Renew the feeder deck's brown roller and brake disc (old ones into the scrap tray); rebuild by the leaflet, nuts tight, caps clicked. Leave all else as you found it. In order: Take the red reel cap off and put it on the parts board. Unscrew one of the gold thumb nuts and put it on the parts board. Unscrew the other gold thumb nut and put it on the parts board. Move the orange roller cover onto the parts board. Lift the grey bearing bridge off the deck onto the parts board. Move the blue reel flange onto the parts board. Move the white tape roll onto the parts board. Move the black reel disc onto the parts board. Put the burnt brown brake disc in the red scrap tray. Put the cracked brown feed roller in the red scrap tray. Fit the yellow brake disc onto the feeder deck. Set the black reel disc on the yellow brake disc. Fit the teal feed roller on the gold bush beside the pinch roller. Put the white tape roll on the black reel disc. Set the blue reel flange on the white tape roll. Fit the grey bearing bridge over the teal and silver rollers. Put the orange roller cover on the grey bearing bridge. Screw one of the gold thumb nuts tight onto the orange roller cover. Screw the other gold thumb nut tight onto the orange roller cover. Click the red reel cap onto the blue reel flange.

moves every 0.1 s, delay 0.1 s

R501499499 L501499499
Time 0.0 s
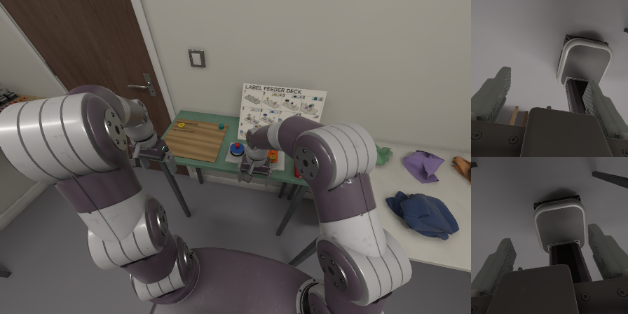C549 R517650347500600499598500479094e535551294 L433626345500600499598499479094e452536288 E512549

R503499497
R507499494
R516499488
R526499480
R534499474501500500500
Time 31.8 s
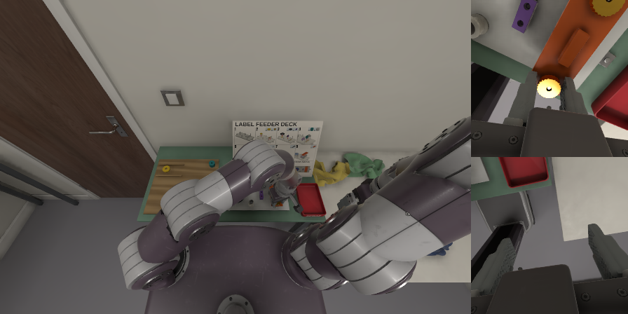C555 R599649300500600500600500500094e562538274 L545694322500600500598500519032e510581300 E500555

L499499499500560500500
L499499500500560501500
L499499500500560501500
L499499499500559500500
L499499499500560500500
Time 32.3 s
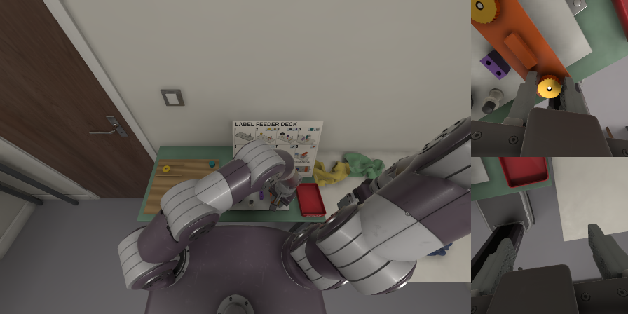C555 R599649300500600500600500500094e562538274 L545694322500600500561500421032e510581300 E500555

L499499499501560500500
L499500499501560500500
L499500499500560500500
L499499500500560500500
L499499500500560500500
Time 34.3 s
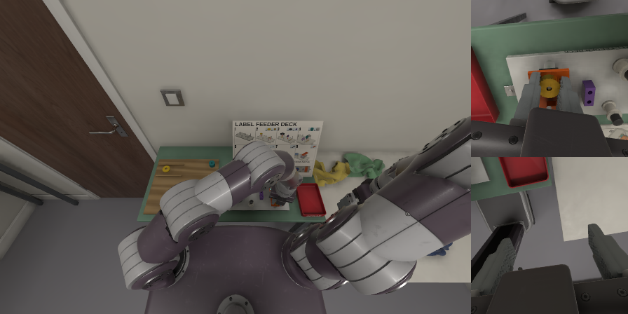C555 R599649300500600500600500500094e562538274 L545694322499600500402499518024e510581300 E500555

L499499499500440499500
L499499499500440499500
L499499499500440499500
L499499499500440499500
L499499499500440499500
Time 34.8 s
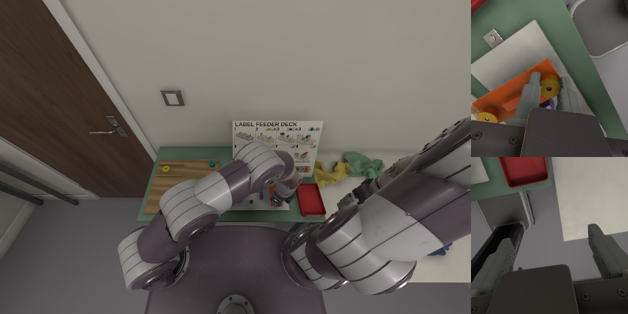C555 R599649300500600500600500500094e562538274 L545694322499600500440499420024e510581300 E500555

L500499499500440499500
L500499499500440499500
L500499500500440499500
L500499500500440499500
L500499500500440499500
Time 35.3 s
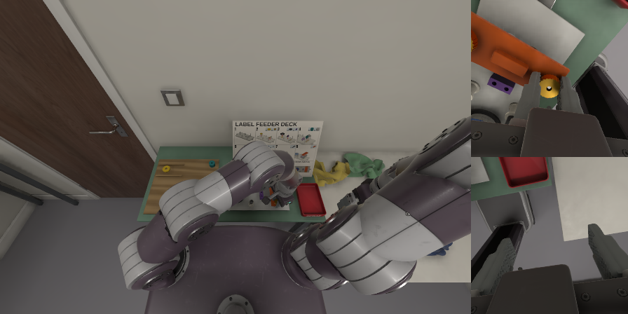C555 R599649300500600500600500500094e562538274 L545694322499600499545500411024e510581300 E500555

L499499500500440499500
L499499500500440499500
L499499500500440499500
L499499500501440499500
L499499500501440499500
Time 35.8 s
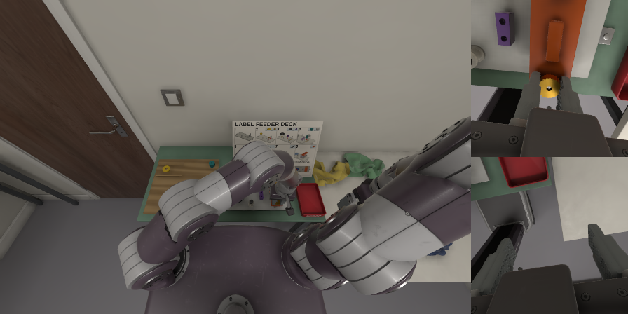C555 R599649300500600500600500500094e562538274 L545694322500600499600500501024e510581300 E500555

L499499500500440499500
L499499500500441499500
L499499500500440499500
L499499500500442499500
L499499500500448500500
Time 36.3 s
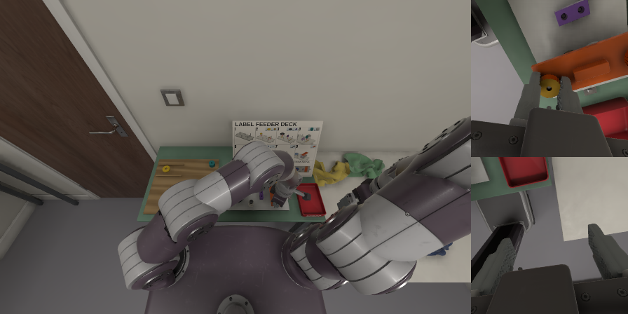C555 R599649300500600500600500500094e562538274 L545694322500600500553500585024e510581300 E500555

L498499500500458500500
Re501501500 L498499500500475500500e503497501
hold
hold
hold
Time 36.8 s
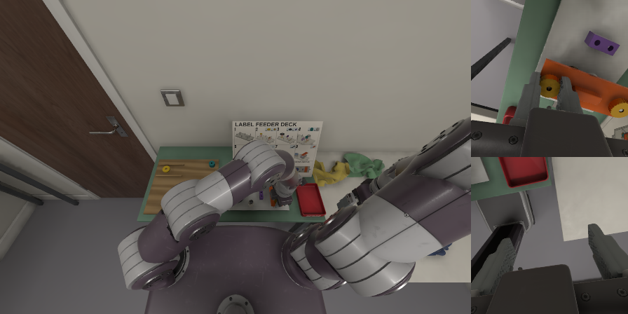C555 R599649300500600500600500500094e562539274 L545694322500600500483500598024e510581300 E500555

L498499499500500500510
L498499499500500500508
hold
hold
L500499500501504500500
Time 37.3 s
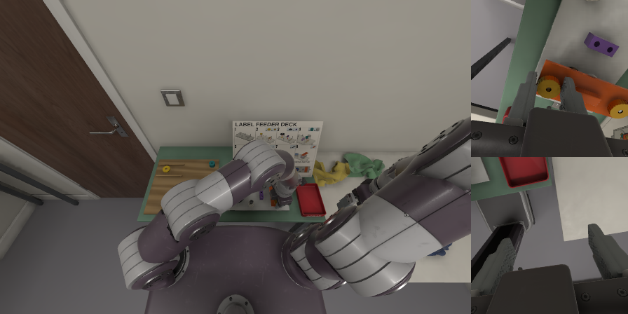C555 R599649300500600500600500500094e562539274 L545694322500600500482500598032e510581300 E500555

L500499500501517500500
L499499499500533500500
L499499499500547500500
L499499500500556500500
L499499500500559500500
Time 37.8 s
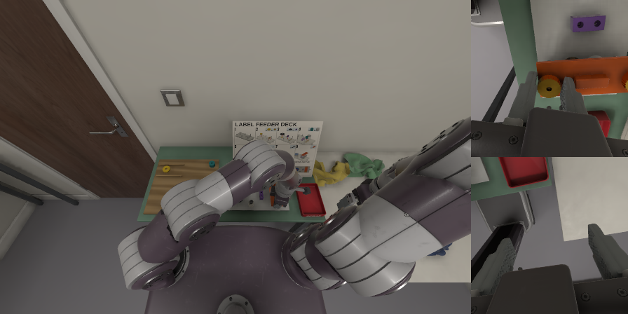C555 R599649300500600500600500500094e562539274 L545694322500600500536500593032e510581300 E500555

L499499499500559500500
L499499499500560500500
L499499499500560500500
L499500499501560500500
L499500499501560500500
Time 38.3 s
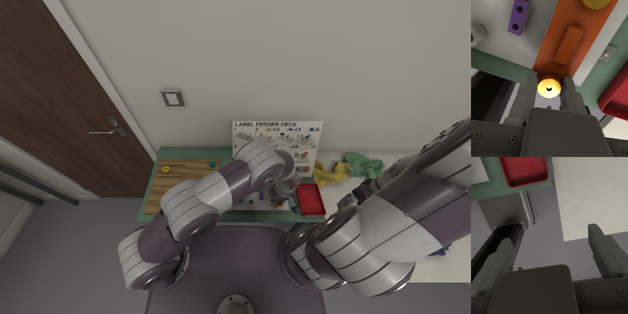C555 R599649300500600500600500500094e562539274 L545694322500600500600500509032e510581300 E500555

L499499499500560500500
L499499500500560501500
L499499500500560501500
L499500499500559500500
L499499499500559500500
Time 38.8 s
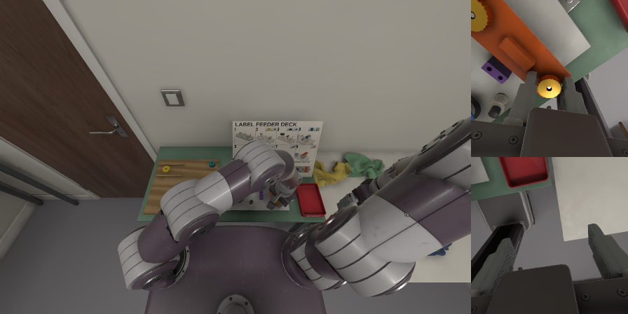C555 R599649300500600500600500500094e562539274 L545694322500600499551500414032e510581300 E500555

L499499499501560500500
L499499499501560500500
L499500499500560500500
L499499500500560500500
L499499500501560500500
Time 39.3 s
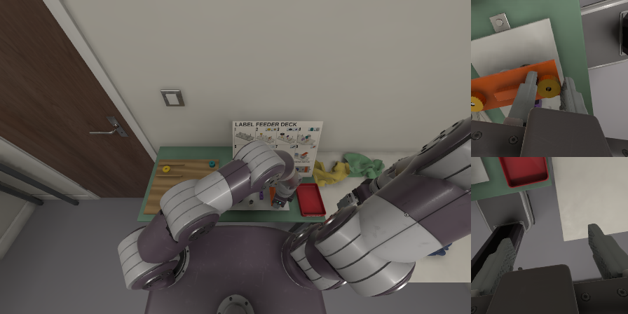C555 R599649300500600500600500500094e562539274 L545694322500600499446499416032e510581300 E500555

L499499500501560500500
L499499499500560500500
L499499499500560500500
L499499500501558500500
L499499500501552500500
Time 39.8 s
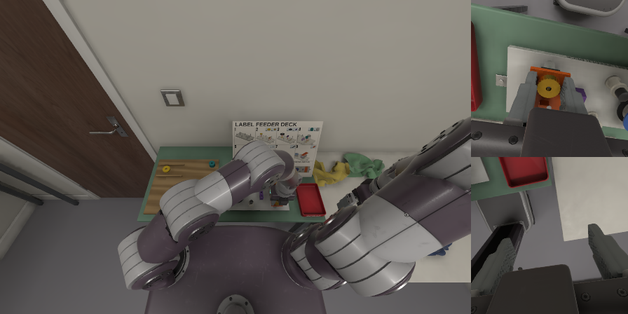C555 R599649300500600500600500500094e562539274 L545694322500600500401500511032e510581300 E500555

L499500499500542500468
L499500499500524500500
L499500499500508500500
hold
L499500499500497500500
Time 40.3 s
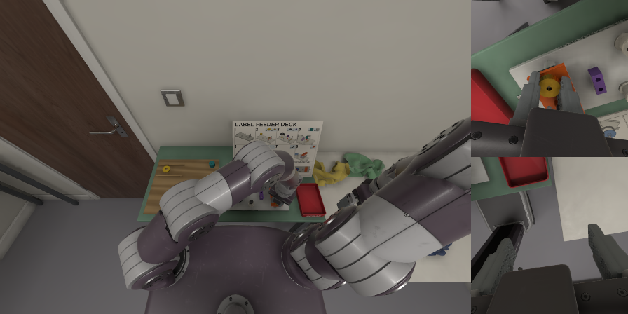C555 R599649300500600500600500500094e562539274 L545694322500600500418500558025e510581300 E500555

L499499499500483500500
L499499499500467500500
L499499499500453500500
L499499499500445499500
L499499499500441499500
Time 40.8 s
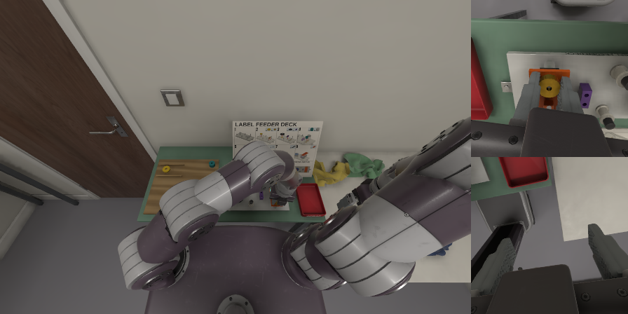C555 R599649300500600500600500500094e562539274 L545694322499600500400499507025e510581300 E500555

L499499499500440500500
L499499499499440500500
L499499499499440499500
L499498499500440499500
L499498499500440500500
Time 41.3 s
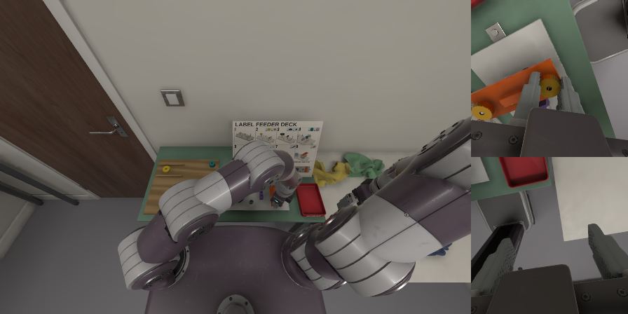C555 R599649300500600500600500500094e562539274 L545694322500600500450500414025e510581300 E500555

L499498499500440500500
L499498499500440500500
L499498500499440499500
L499498500500440499500
L499498500500441500500
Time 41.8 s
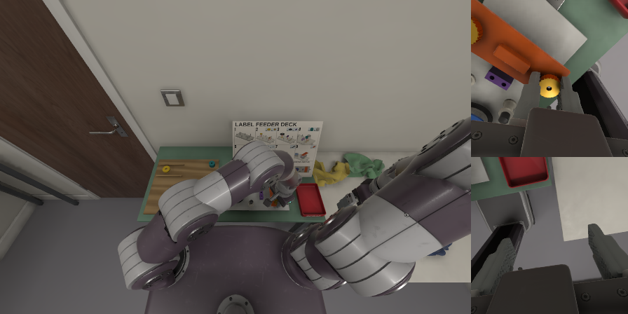C555 R599649300500600500600500500094e562539274 L545694322500600500555500417025e510581300 E500555

L499498500500440499500
L499498500500440499500
L499497500500440499500
L499497500500440499500
L499497500500440499500
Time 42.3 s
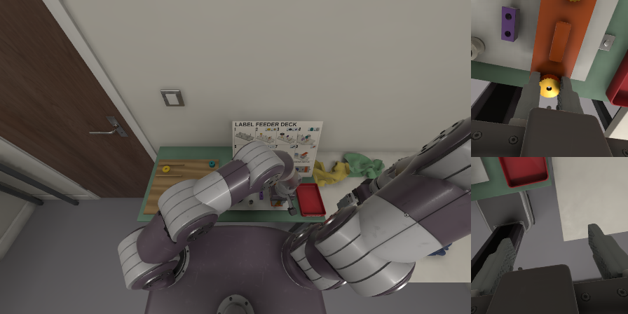C555 R599649300500600500600500500094e562539274 L545694322500600500599500512025e509581300 E500555

L499497500500440499500
L499497500500440499500
L499497500500440500500
L499497500500442500500
L499497500500448499500
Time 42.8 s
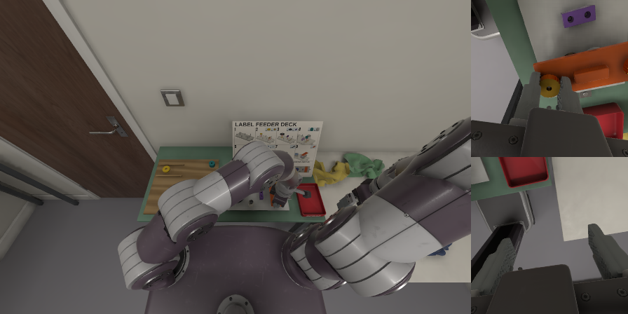C555 R599649300500600500600500500094e562539274 L545694322500600500533500594025e509581300 E500555

L499497500500458499500
L499497500500476500500
L499497500500491500500
hold
hold
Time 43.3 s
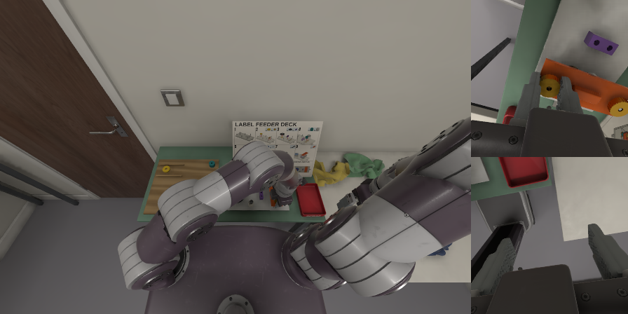C555 R599649300500600500600500500094e562539274 L545694322500600500483500598025e509581300 E500555

L499497500500500500510
L499497500500500500508
hold
L498500498500501500500
L499500498500507500500
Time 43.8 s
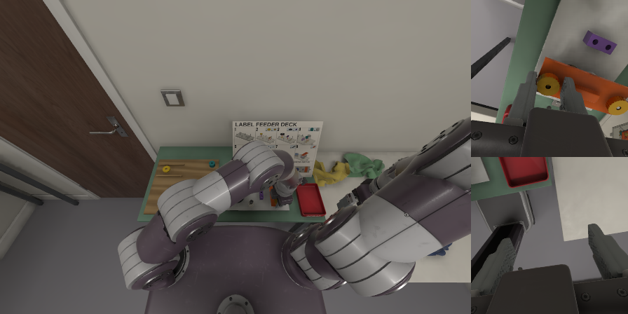C555 R599649300500600500600500500094e562539274 L545693322500600500483500598032e510581300 E500555

L499499499500518500500
L499499500500533500500
L499500500500547500500
L499500499500555500500
Re501501500 L499500499501559500500e503498501
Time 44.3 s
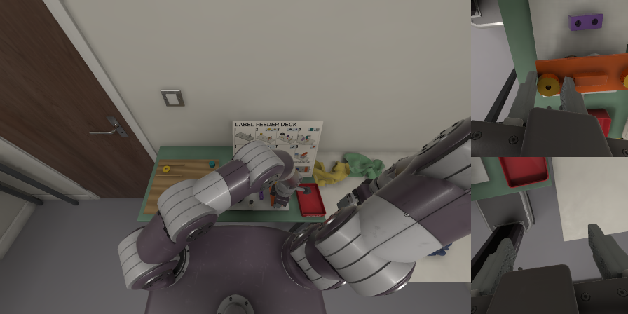C555 R599649300500600500600500500094e562539274 L545693322500600500538500592033e510581300 E500555

L499499499501559500500
L499499499500559500500
L499500499500558500500
L499500500500558500500
L499500500500559500500
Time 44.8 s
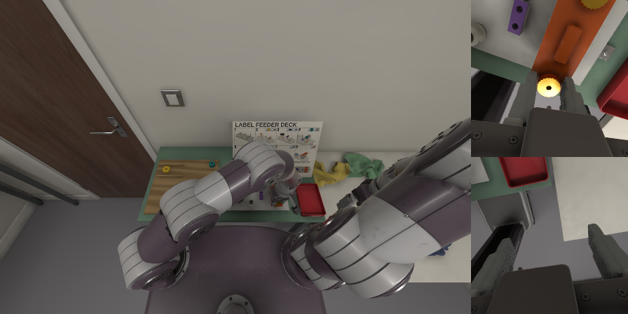C555 R599650300500600500600500500094e562539274 L545694322500600500600500509033e510580300 E500555

L499500499500559500500
L499499499501558500500
L499499499501559500500
L499499499501559501500
L499500499500559501500
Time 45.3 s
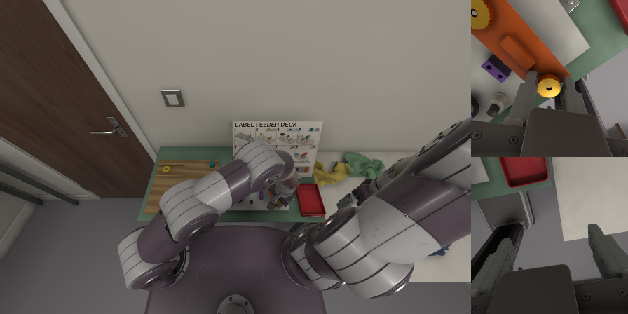C555 R599650300500600500600500500094e562539274 L545694322500600500553500415033e510581300 E500555

L499500499500558500500
L499499500500558500500
L499499500501552500500
L499500500501541500500
L499500499500526500468
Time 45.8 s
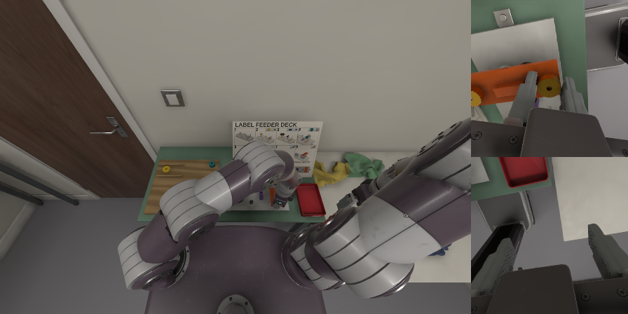C555 R599650300500600500600500500094e562539274 L545694322500600500456500410033e510581300 E500555

L499499499500511500500
hold
hold
L499499499500493500500
L499499499500482500500
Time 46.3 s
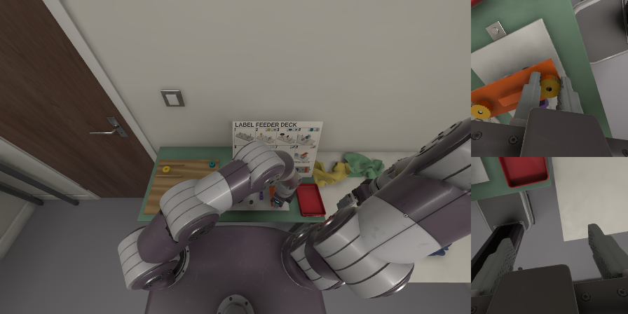C555 R599650300500600500600500500094e562539274 L545694322500600500443499418025e510581300 E500555

L499498499500467500500
L499498499500453500500
L499498499500445499500
L499498500500442499500
L499498500500441500500
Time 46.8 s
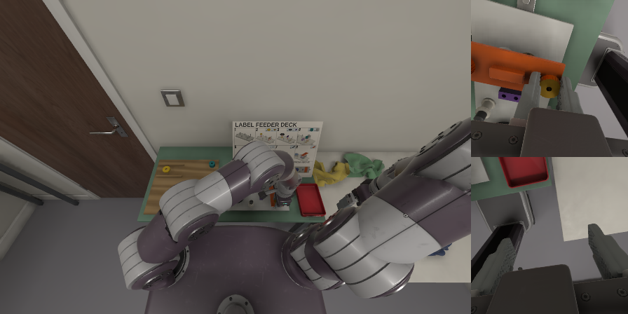C555 R599650300500600500600500500094e562539274 L545694322500600500516500401025e510581300 E500555

L499498500500441500500
L499497500500441499500
L499497500500441499500
L499497500500442499500
L499497500500442499500
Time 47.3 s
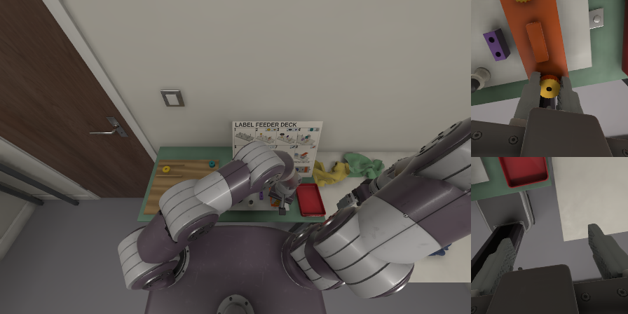C555 R599650300500600500600500500094e561539274 L545694322500600500595500469025e510581300 E500555

L499497500500441499500
L499497500500441499500
L499496500500441499500
L499496500500441499500
L499496500500442499500
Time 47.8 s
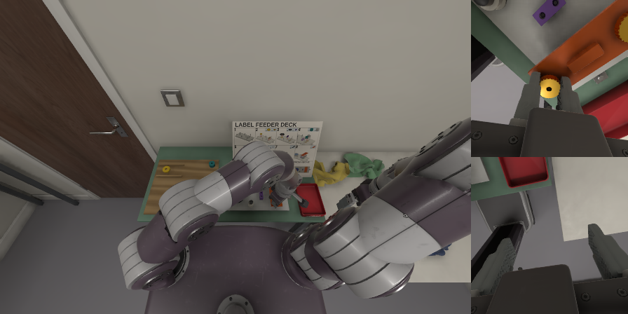C555 R599650300500600500600500500094e561539274 L545694322499600500571501570025e510581300 E500555

L499496500500441499500
L499496500500448499500
L499496500500460500500
L499498499500474500500
L499499499501488500500
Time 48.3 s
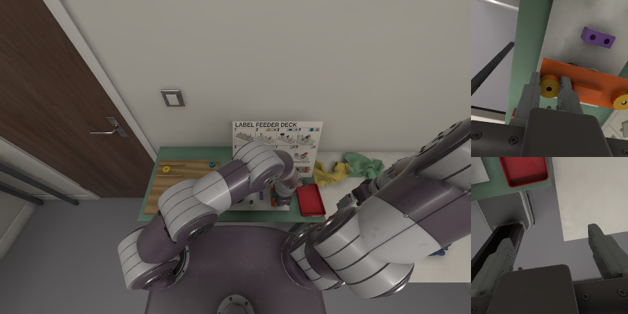C555 R599650300500600500600500500094e562539274 L545693322500600500489500599025e510581300 E500555

hold
hold
hold
L499496499
L499491500
L499485500
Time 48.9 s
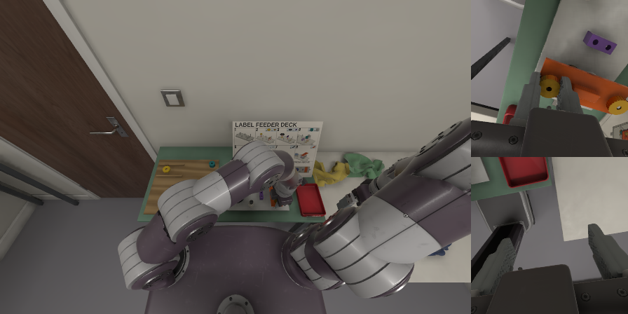C555 R599650300500600500600500500094e562539274 L545693322500600501483499599025e510580299 E500555

L498482500
L494483500500503500500
L487488502499506500500
L476494506500512500500
L465498509500517500500
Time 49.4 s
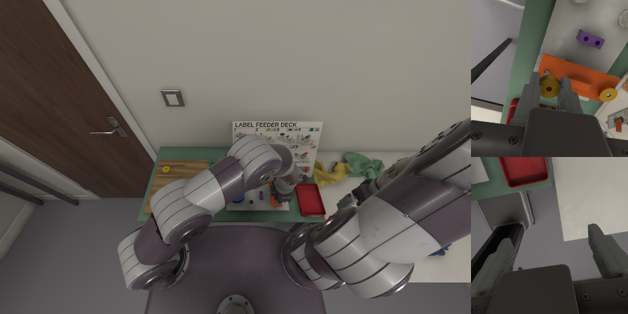C555 R599650300500600500600500500094e562539274 L542686322500600500487500599025e506574299 E500555

L455500511500524501500
L449499514500530501500
L446499515500535501500
L444499514501538501500
L445499514501539501500
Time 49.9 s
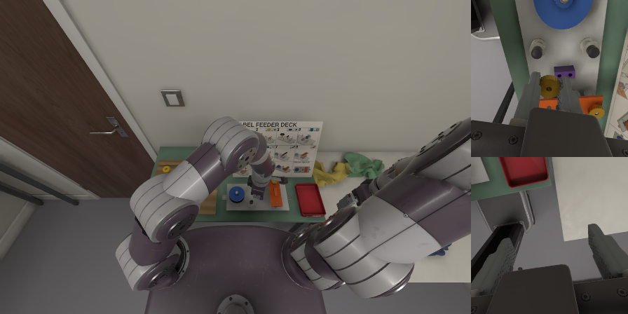C555 R599650300500600500600500500094e562539274 L519685329501600500535500594025e494568305 E500555

L445499514500539501500
L445500515500539501500
L444501514501539501500
L444503514501537501500
L445508514501534501500
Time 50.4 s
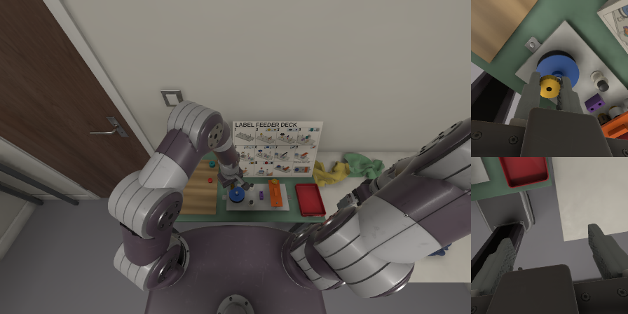C555 R599650300500600500600500500094e562539274 L491685337501600500588499548025e477564313 E500555

L451517513500527501500
L459525510500521502500
L471529507501515502500
L482531504501509501500
Re500501500 L491530501e497526519
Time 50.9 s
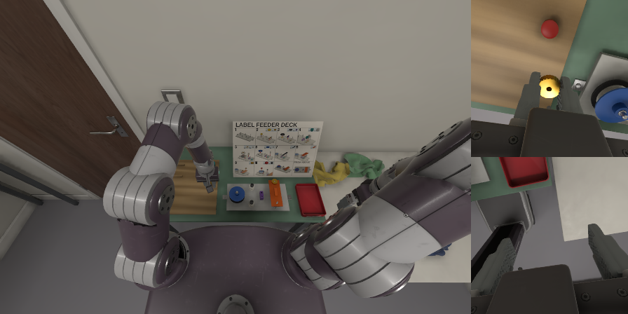C555 R599650300500600500600500500094e563539273 L468696343500600499600500503025e463572323 E500555

L497528500501501500500
L499520500
L500512499
L500505499
hold
